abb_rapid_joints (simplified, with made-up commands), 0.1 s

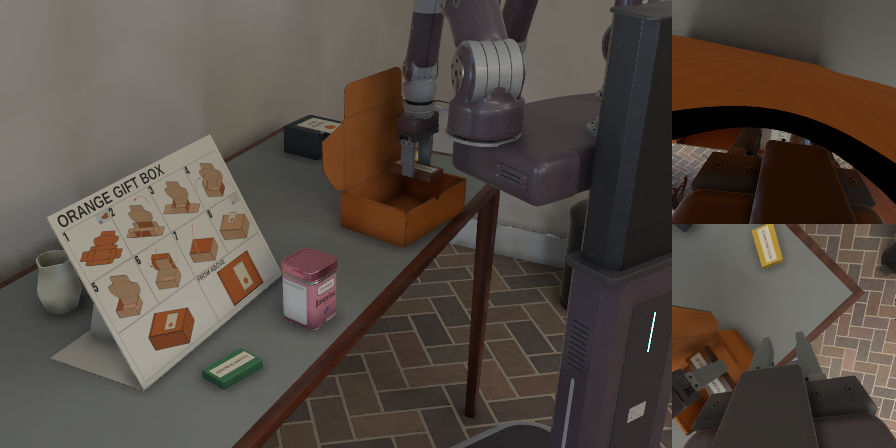R joints -10 13 49 103 24 -10 -8, 444 -135 942, 41 1 -91, -10 -99 -5, 34. L joints -22 47 14 102 1 17 40, 416 45 882, 0 0 -100, 32 -95 0, 53. Torso joints 777. Base. Camera -974 1167 1579, 76 -49 -43, -55 -84 0
T_ROB_R: MoveAbsJ [-10.2,12.6,49.4,102.7,23.8,-9.6,-7.5], v10, fine, tool0;
T_ROB_R: g_MoveTo 33.6;
T_ROB_L: MoveAbsJ [-21.9,46.6,14.4,102.1,0.5,16.8,39.8], v10, fine, tool0;
T_ROB_L: g_MoveTo 53.5;
Set_torso [776.7];
Set_base [0.0,0.0,0.0];

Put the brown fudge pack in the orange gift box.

T_ROB_L: MoveAbsJ [-21.5,52.7,15.6,97.8,0.5,13.5,39.5], v300, fine, tool0;
T_ROB_L: g_MoveTo 49.9;
Set_base [0.1,0.1,0.0];
